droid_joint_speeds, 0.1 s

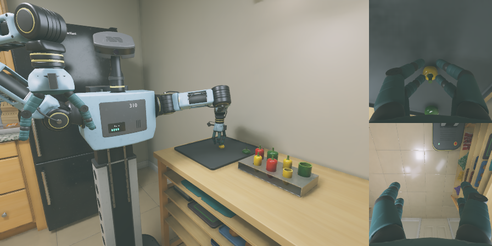R joints -11 134 39 106 -43 95 128, 381 -250 1219, 0 0 -100, 0 100 0, 112, tips 19 -66 131, 19 66 131, -19 66 131, -19 -66 131. L joints 104 40 102 101 83 68 -33, 66 641 903, 0 0 -100, -28 96 0, 20, tips 18 18 131, 19 -18 131, -19 -18 131, -19 18 131. Torso joints 710. Base. Camera 906 -276 1330, -78 58 -23, 60 80 -1

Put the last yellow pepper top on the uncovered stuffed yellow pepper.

[0.00, 0.00, 0.00, 0.00, 0.00, 0.00, 0.00, 0.00, 0.000, 0.000, 0.000, 0.000, 0.000, 0.000, 0.000, 0.000, 0.000, 0.000, 0.000, 0.000, 0.00, 0.00, 0.00, 0.00, 0.00, 0.00, 0.00, 0.87, 0.000, -0.041, 0.000, 0.000, 0.055, 0.003, 0.000, 0.060, -0.001, 0.000, -0.041, 0.001, 0.000, 0.000, 0.000, 0.00]
